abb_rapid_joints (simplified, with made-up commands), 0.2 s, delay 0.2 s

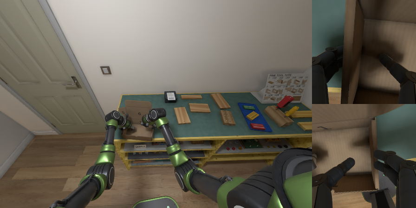R joints -16 17 94 28 -80 118, 608 -35 97, 21 -6 -98, -25 -97 0, 33, tips 0 -25 145, 12 25 147, -12 25 147. L joints -2 25 71 36 -91 75, 658 146 25, 27 5 -96, -23 -97 -11, 55, tips 0 36 146, 12 -35 146, -12 -36 147. Torso joints 682. Base. Camera 111 -13 840, 70 -10 -71, -15 -99 0
T_ROB_R: MoveAbsJ [-15.7,17.4,93.7,28.5,-80.5,118.4], v10, fine, tool0;
T_ROB_R: g_MoveTo 32.9;
T_ROB_R: Set_thumb [0.0,-25.2,145.2];
T_ROB_R: Set_index [11.5,24.8,146.6];
T_ROB_R: Set_middle [-11.5,24.7,146.9];
T_ROB_L: MoveAbsJ [-1.8,24.6,71.5,35.6,-90.6,74.9], v10, fine, tool0;
T_ROB_L: g_MoveTo 54.6;
T_ROB_L: Set_thumb [0.0,36.4,145.9];
T_ROB_L: Set_index [11.5,-35.1,146.4];
T_ROB_L: Set_middle [-11.5,-35.6,146.9];
Set_torso [681.6];
Set_base [0.0,0.0,0.0];

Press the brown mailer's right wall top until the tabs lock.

T_ROB_R: MoveAbsJ [-15.9,17.5,89.9,29.1,-77.5,117.1], v80, fine, tool0;
T_ROB_R: Set_thumb [0.0,-25.1,145.2];
T_ROB_R: Set_index [11.5,25.0,146.3];
T_ROB_R: Set_middle [-11.5,24.8,146.1];
T_ROB_L: MoveAbsJ [-2.3,24.7,69.2,33.3,-89.2,74.4], v60, fine, tool0;
T_ROB_L: g_MoveTo 54.2;
T_ROB_L: Set_thumb [0.0,36.4,147.0];
T_ROB_L: Set_index [11.5,-35.2,146.2];
T_ROB_L: Set_middle [-11.5,-35.2,146.8];
Set_torso [680.4];
Set_base [0.0,-0.1,0.0];
